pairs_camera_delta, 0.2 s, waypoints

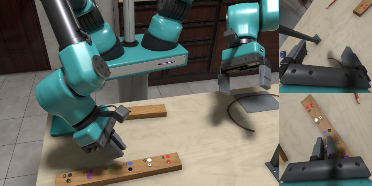R -55 135 586, 57 74 36, -24 57 -79, 11. L 263 -16 625, -8 96 -25, -66 14 74, 94. Camera 514, -1 -81 -58

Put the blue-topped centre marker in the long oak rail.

R: position x=+4 y=+8 z=-9 rotation rx=-0.1 ry=+2.3 rz=+1.6 grip=-3 | L: position x=+0 y=+0 z=+0
